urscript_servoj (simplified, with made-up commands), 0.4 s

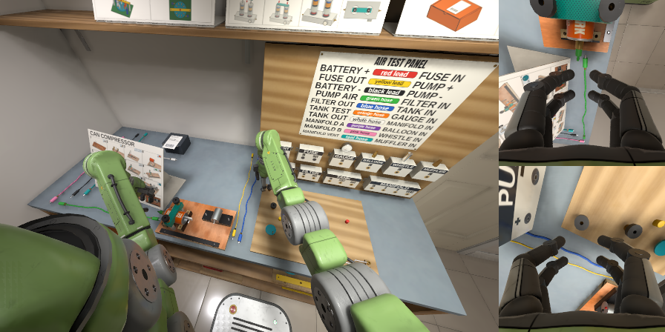R joints -27 40 24 37 136 125 -46, 604 65 87, 0 0 -100, -88 -48 0, 48, tips 19 -32 147, 18 32 147, -18 32 147, -18 -32 147. L joints 48 -28 89 57 57 -144 11, 351 498 147, 8 9 -99, -100 -4 -8, 22, tips 19 19 147, 18 -19 147, -18 -19 147, -18 19 146. Torso joints 762. Base. Camera 110 20 747, 65 15 -74, 23 -97 0
right: servoj([-0.4633, 0.7052, 0.4107, 0.6427, 2.3765, 2.1832, -0.8057])
right: rq_move(159)
right: set_thumb([0.019, -0.032, 0.147])
right: set_index([0.018, 0.032, 0.147])
right: set_middle([-0.018, 0.032, 0.147])
right: set_ring([-0.018, -0.032, 0.147])
left: servoj([0.8367, -0.4909, 1.5453, 1.0010, 0.9864, -2.5047, 0.1905])
left: rq_move(211)
left: set_thumb([0.019, 0.019, 0.147])
left: set_index([0.018, -0.019, 0.147])
left: set_middle([-0.018, -0.019, 0.147])
left: set_ring([-0.018, 0.019, 0.146])
set_torso([0.762])
set_base([0.000, 0.000, 0.0000])

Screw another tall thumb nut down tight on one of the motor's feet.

right: servoj([-0.4340, 0.7441, 0.2846, 0.6215, 2.4704, 2.0185, -0.7384])
right: rq_move(191)
right: set_thumb([0.019, -0.023, 0.145])
right: set_index([0.018, 0.020, 0.144])
right: set_middle([-0.018, 0.020, 0.145])
right: set_ring([-0.018, -0.021, 0.144])
left: servoj([0.8382, -0.4906, 1.5448, 1.0011, 0.9870, -2.5045, 0.1891])
left: set_middle([-0.018, -0.018, 0.147])
left: set_ring([-0.018, 0.019, 0.147])
set_base([0.000, 0.000, -0.0002])
